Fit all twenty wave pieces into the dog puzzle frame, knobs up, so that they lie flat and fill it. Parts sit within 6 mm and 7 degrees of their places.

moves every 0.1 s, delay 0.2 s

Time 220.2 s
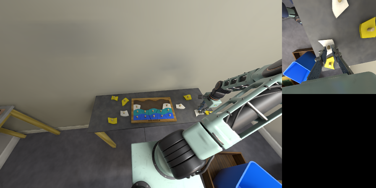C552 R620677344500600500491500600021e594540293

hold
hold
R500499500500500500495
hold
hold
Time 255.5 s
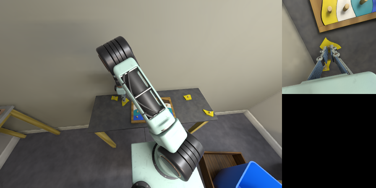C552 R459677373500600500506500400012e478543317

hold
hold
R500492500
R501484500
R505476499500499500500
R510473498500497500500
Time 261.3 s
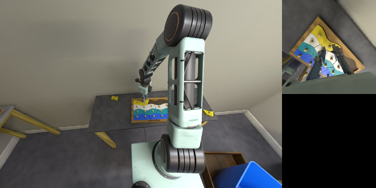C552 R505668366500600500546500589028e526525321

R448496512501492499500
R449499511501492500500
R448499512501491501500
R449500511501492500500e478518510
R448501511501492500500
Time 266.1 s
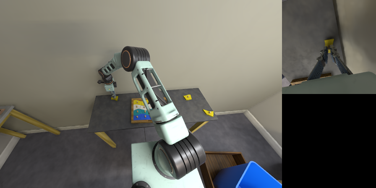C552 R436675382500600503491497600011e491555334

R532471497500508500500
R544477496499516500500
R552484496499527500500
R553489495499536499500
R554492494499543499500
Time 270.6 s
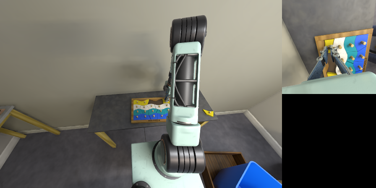C552 R554673370500600496517496401011e531532327

hold
R500498500500500500507
R500493500
R501487500
R507482502
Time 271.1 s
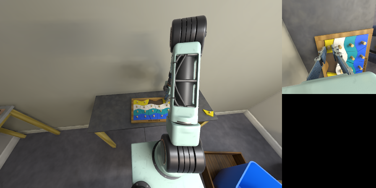C552 R553673370500600496517496401027e531532327

R515481504
R529484508
R541489511501500500500
R548494512
R548497512
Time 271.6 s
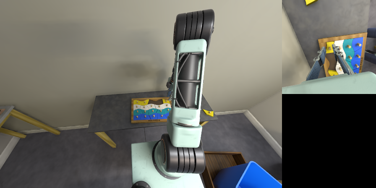C552 R560665371501600496517496401028e533528324

R549499513501500500500e530513506
R549501513e531515505
R549502512
R547504512501500500500
R544507512
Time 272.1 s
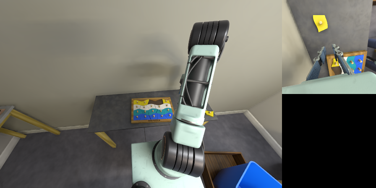C552 R587663378500600498517498401028e549535327

R536510510502501500500
R524510506
R513510503
R505507502
R501505501
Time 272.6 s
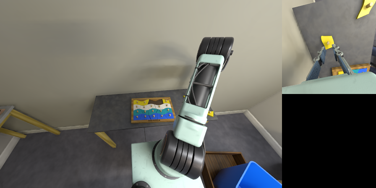C552 R607667383499600499516499401028e561546330

hold
hold
hold
hold
hold
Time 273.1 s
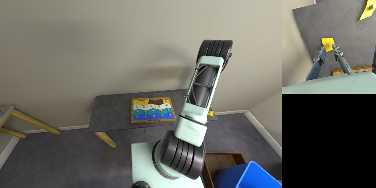C552 R609669384500600499516499401028e562548330

R500504500
R499509499
R498513499
R498515499500500500493
R500512500
R500508500
R500504500
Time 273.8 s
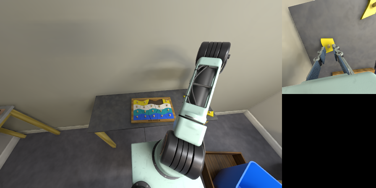C552 R608674383500600499516499401028e563550332

hold
hold
R500500500501500500485
hold
R500500500500500500500
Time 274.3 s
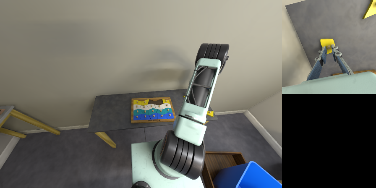C552 R608676383500600500516500401021e563552332

hold
hold
hold
hold
hold
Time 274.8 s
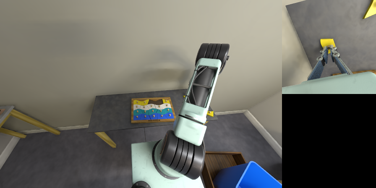C552 R608676383500600500516500401011e563552332

R500492500
R499484500
R492474498
R483469496
R468471493499499500500
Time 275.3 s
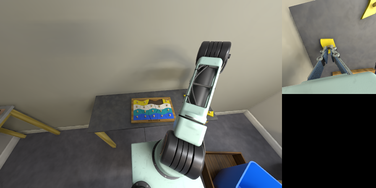C552 R608672383500600500516500401011e563549331

R456479490499498500500
R449486489499497500500
R448491488500497500500
R448496488500497500500
R447498488499497501500
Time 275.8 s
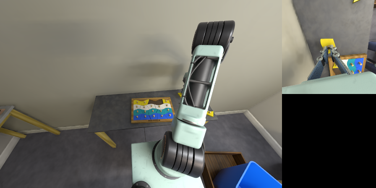C552 R587660379501600500519500402011e550534325

R447500488499497501500
R447502488499497501500
R448504488500497500500
R448506488500497500500
R454511489
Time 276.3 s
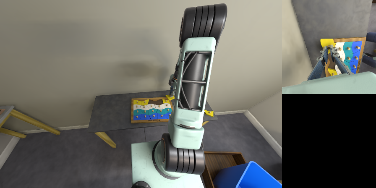C552 R558660372500600500525500403011e535525320

R462515491500499501500
R477517495
R491516498
R498512499
R500506500
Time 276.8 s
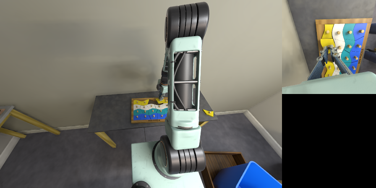C552 R539667368500600500527500404011e524524320

R500502500
hold
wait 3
R499501500
R499503500500499500500
R499505500
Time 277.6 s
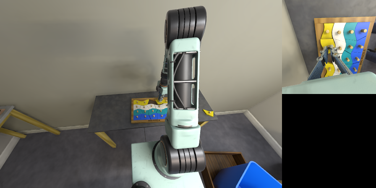C552 R538670368500600500527500404011e525526322

R500505500
R500506500
R501506500
R501505500
R501504500
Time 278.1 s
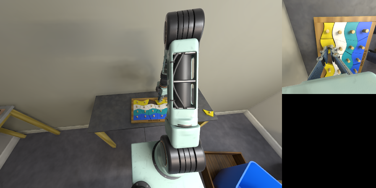C552 R538672368500600500528500404011e525528323

hold
hold
hold
R500502500500500500510
hold
hold
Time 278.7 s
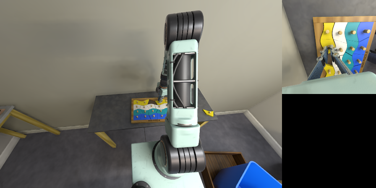C552 R539674368500600500528500404011e525529324

hold
R500495500500500500507
R500489500
R504483499
R511480497
